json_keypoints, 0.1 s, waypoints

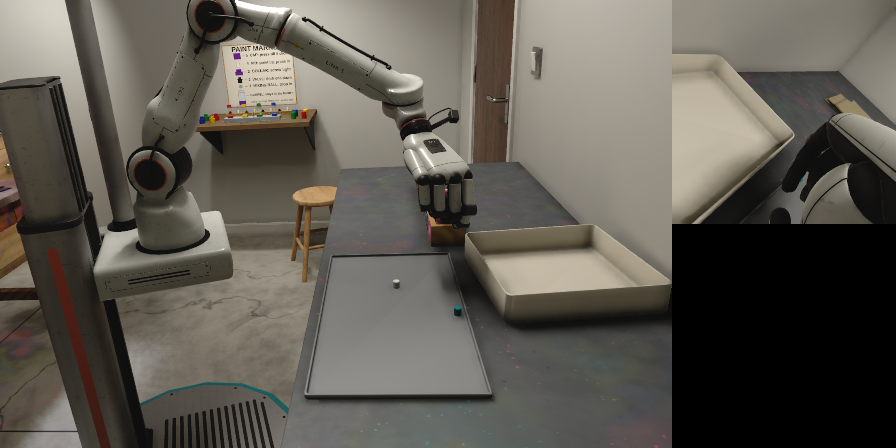R 612 -333 112, 2 -8 -100, 8 -99 8, 9, tips 25 45 155, 25 89 157, 9 62 106, -14 57 94, -31 55 85. Base. Camera 142 -1244 517, 23 90 -36, 96 -27 -6
{"arm": {"points": [610.0, -323.7, 231.3, 610.8, -318.8, 110.5, 613.1, -347.8, 112.9], "thumb": [24.6, 45.0, 154.9], "index": [25.2, 88.8, 156.7], "middle": [8.5, 62.1, 105.7], "ring": [-14.2, 57.2, 93.9], "little": [-30.6, 55.4, 84.7]}, "base": [0.0, 0.0, 0.000]}

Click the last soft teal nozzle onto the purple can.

{"arm": {"points": [590.7, -377.5, 210.9, 592.1, -373.6, 90.0, 587.3, -402.9, 92.7], "thumb": [24.4, 44.3, 154.8], "index": [25.2, 89.0, 156.2], "middle": [8.4, 62.2, 105.9], "ring": [-14.5, 57.1, 94.1], "little": [-30.1, 55.3, 85.1]}, "base": [0.0, -0.1, 0.000]}
